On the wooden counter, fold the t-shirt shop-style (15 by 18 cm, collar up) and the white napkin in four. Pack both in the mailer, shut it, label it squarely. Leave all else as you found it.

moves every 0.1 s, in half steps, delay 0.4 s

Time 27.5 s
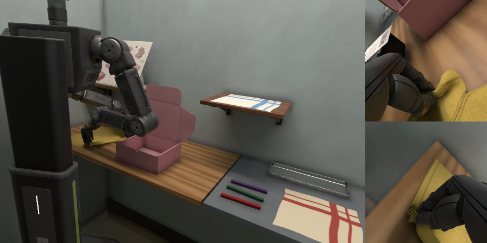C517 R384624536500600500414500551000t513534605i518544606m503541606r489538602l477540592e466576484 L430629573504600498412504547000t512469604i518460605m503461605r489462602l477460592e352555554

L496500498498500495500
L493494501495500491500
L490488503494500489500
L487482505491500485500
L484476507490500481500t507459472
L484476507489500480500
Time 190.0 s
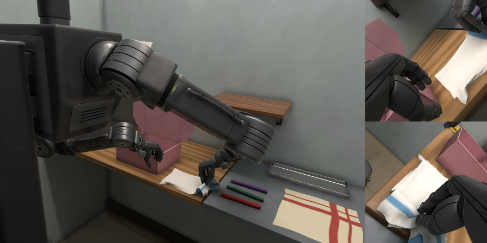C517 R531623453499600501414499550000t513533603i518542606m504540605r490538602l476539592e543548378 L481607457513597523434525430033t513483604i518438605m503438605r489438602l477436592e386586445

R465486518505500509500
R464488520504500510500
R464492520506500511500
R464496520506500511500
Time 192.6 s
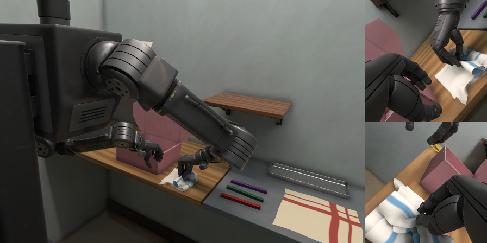C517 R509624466479597512416476549000t513533603i518542606m504540605r490539602l477540592e536556385 L481607457513597523434525430033t513483604i518438605m503438605r489438602l477436592e386586445

R492498503506500511500t500495500i500504500m500506500r501503499l501504499
R490498504506500511500
R487498505506500511500t500501500
R484498507506500511500
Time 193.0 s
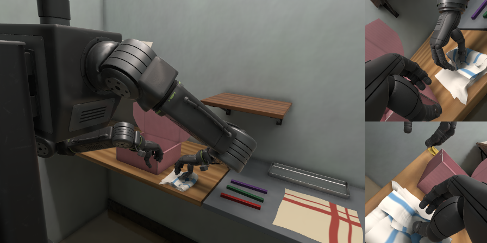C517 R508624466474595515417470548029t513518604i518561606m503559605r489562603l476563592e535558385 L481607457513597523434525430033t513483604i518438605m503438605r489438602l477436592e386586445

R482498508507500509500
R478498511507500509500
R476498512505500509500
R476498512505500509500
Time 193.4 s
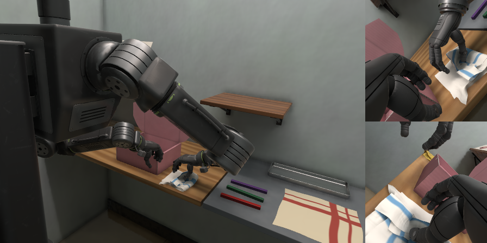C517 R507623467468593518420463547039t513513604i518565606m503565605r490565602l477567592e534560385 L481607457513597523434525430033t513483604i518438605m503438605r489438602l477436592e386586445

R479498509503500508500
R481500510503500508500
R484500508504500506500
R484502508504500506500
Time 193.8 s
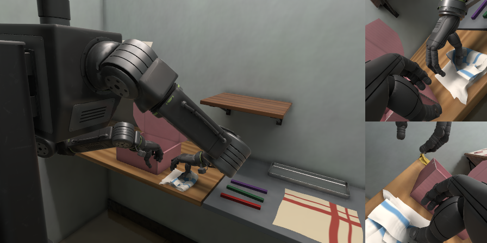C517 R504623469464591522422458545038t513514604i518565606m503565605r490565602l477567592e532561385 L481607457513597523434525430033t513483604i518438605m503438605r489438602l477436592e386586445

R482500508
R481502510502500505500
R484502508503500503500
R487502505
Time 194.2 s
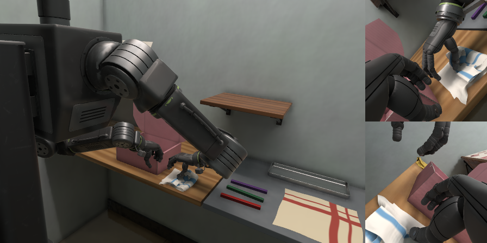C517 R501622470460589523423454545038t513514604i518565606m503565605r490565602l477567592e530563387 L481607457513597523434525430033t513483604i518438605m503438605r489438602l477436592e386586445

hold
hold
hold
hold
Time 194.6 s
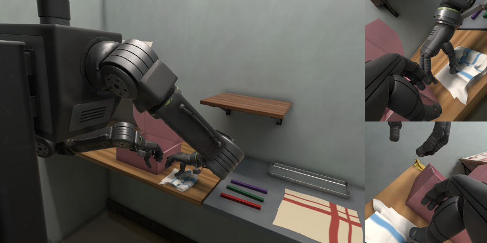C517 R498622472457587524425451544038t513514604i518565606m503565605r490565602l477567592e529564388 L481607457513597523434525430033t513483604i518438605m503438605r489438602l477436592e386586445

hold
R500492500t500505500i500494500m500495500r500495500l500494500
R503482499
R507472499499500497500i500494500m500495500r500495500l500495500
R510466496497500497500t499504500i500494500m500495500r500495500l500495500e526476489
R515466495498500495500i500494500m500495500r500495500l500495500e526474489
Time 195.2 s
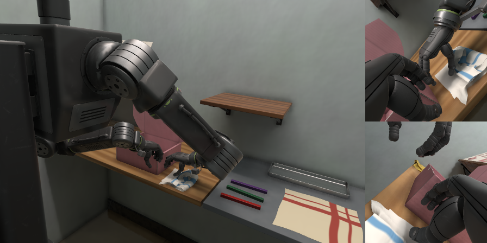C517 R497622472457587525425450543038t513514604i518565606m503565605r490565602l477567592e529565388 L481607457513597523434525430033t513483604i518438605m503438605r489438602l477436592e386586445

R518470492497500497500t500504500i500494500m500495500r500495500l500495500
R528480490497500497500t500504500i500494500m500495500r500495500l500495500
R538488487t500504500i500494500m500495500r500495500l500495500
R551494482499500497500t500504500m500495500r500495500l500495500
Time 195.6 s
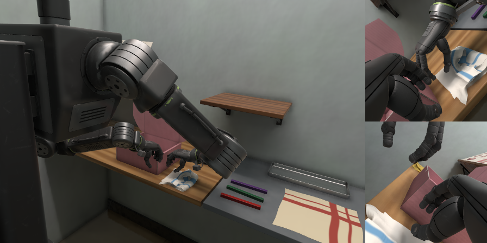C517 R498618472458587524424452544024t513520604i518556606m503558605r490558602l477559592e531563387 L481607457513597523434525430033t513483604i518438605m503438605r489438602l477436592e386586445

R561498477499500497500t500505500m500495500r500496500l500496500
R571500475t500505500r500497500
R573500474497500497500t500505500
R567500478t500503499i500498499m500499499
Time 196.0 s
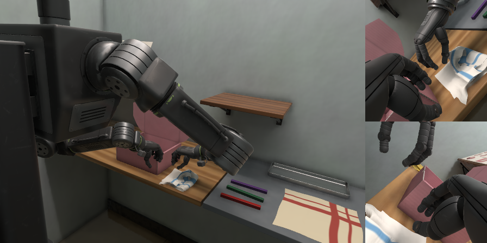C517 R503615471460589523423454545013t513524604i518549606m503551605r490551602l477553592e534560385 L481607457513597523434525430033t513483604i518438605m503438605r489438602l477436592e386586445

R559500483497500497500t501510497i499494498m500497499
R546506488t500501500i500501500m500500501e508488507
R535514493500500496500i500502501m500501501
R529524499
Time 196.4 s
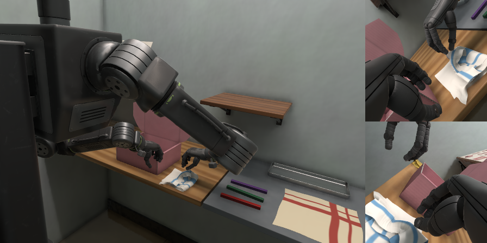C517 R514614467461589523423455545005t513530605i518547606m503547605r490548602l477550592e535558383 L481607457513597523434525430033t513483604i518438605m503438605r489438602l477436592e386586445

R523532501500500496500
R517532501499500497500
R513526501
R507518499
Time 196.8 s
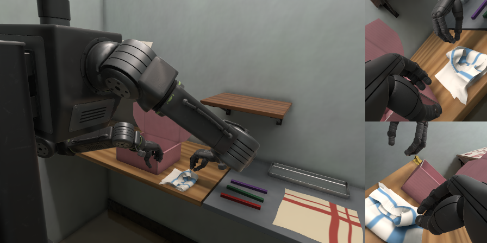C517 R521615465462590522422456545002t513532604i518547606m503547606r490548602l477550592e537556384 L481607457513597523434525430033t513483604i518438605m503438605r489438602l477436592e386586445

hold
hold
R498502499
hold
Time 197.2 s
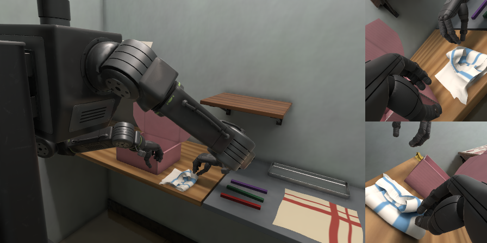C517 R525620466463590522422457546003t513532604i518547606m503547606r490548602l477550592e535557387 L481607457513597523434525430033t513483604i518438605m503438605r489438602l477436592e386586445

hold
R496506500503500503500
R495514502505500509500
R490522504507500514500
R487526505510500517500
R482528508510500517500
R477524508510500517500
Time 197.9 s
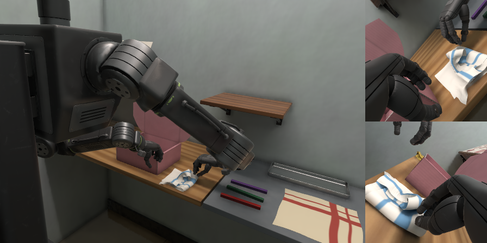C517 R525621466463590522422457546003t513532604i518547606m503547606r490548602l477550592e534558388 L481607457513597523434525430033t513483604i518438605m503438605r489438602l477436592e386586445

R472520510507500514500
R468516511506500511500
R465510512
R463508511
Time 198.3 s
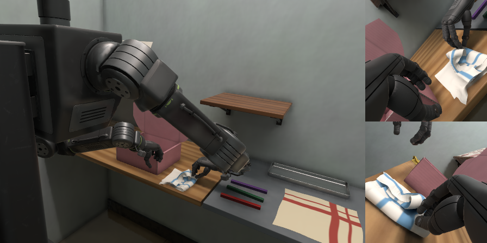C517 R523624467456586526426449543003t513532604i518547606m503547606r490548602l477550592e530561393 L481607457513597523434525430033t513483604i518438605m503438605r489438602l477436592e386586445

R462502508501500503500
R463500506
R462496502
R463494500
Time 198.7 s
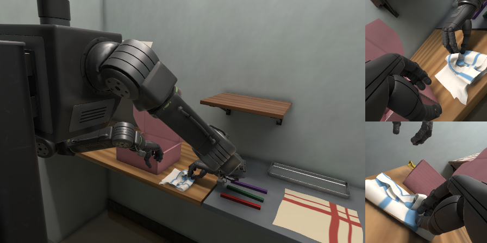C517 R519626469450582529429442541003t513532604i518547606m503547606r490548602l477550592e526564398 L481607457513597523434525430033t513483604i518438605m503438605r489438602l477436592e386586445

R473494498
R484496498
hold
hold
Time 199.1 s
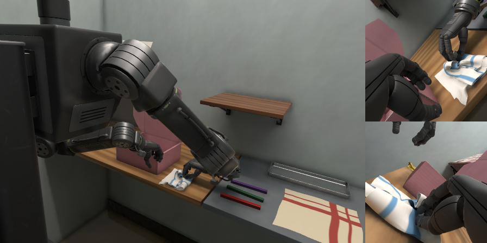C517 R513627470449581529430442541003t513532604i518547606m503547606r490548602l477550592e525565395 L481607457513597523434525430033t513483604i518438605m503438605r489438602l477436592e386586445

hold
R504504500
R512506498
R520506499
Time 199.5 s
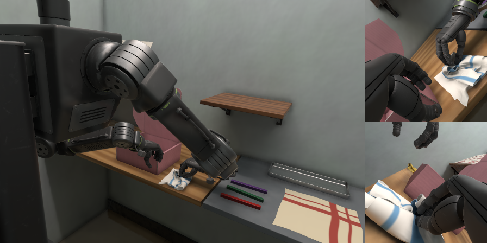C517 R510626470449581529430441541003t513532604i518547606m503547606r490548602l477550592e526566392 L481607457513597523434525430033t513483604i518438605m503438605r489438602l477436592e386586445

R524506499
R527504498
R528504496499500497500
R526500495
R526500495498500495500
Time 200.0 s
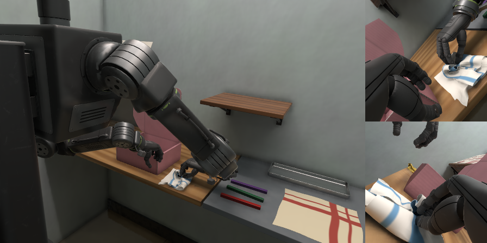C517 R511626470449581529430441541003t513532604i518547606m503547606r490548602l477550592e525566394 L481607457513597523434525430033t513483604i518438605m503438605r489438602l477436592e386586445

R525500493497500492500
R525498493495500491500
R521492491494500489500e524482484
R518484488491500485500
